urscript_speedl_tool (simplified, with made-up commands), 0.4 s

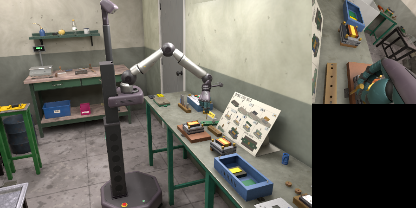R 335 621 1598, -1 100 -3, -28 -3 -96, 5, tips 16 37 124, 24 59 126, 6 54 125, -9 41 57, -21 41 52. Base. Camera 1625, -1 33 94, 100 4 0

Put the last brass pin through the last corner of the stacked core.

speedl(in_tool([-0.211, 0.114, 0.002, -0.01, -0.02, 0.34]), a=5)
rq_move(255)
set_thumb([-0.002, 0.010, -0.006])
set_index([-0.002, -0.006, -0.003])
set_middle([0.000, -0.002, -0.002])
set_ring([-0.001, 0.002, -0.002])
set_little([-0.001, 0.003, -0.003])
set_base([0.000, 0.000, 0.000])
